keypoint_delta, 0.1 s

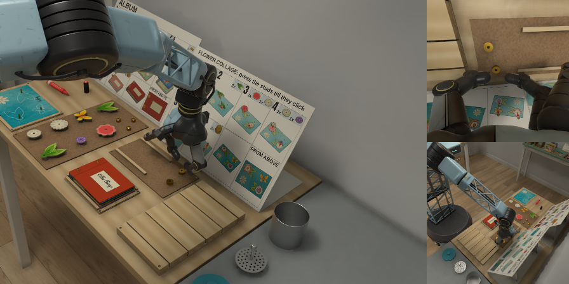R -8 805 1002, -6 100 6, -63 -8 77, 26, tips 0 -26 158, 30 125 157, 0 23 160, -30 125 157. Base. Camera 1666, 6 59 81, 100 -10 0

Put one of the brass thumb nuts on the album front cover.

R501522499500501501500501501t500499499i500500500m500500500r500500500 B500500500
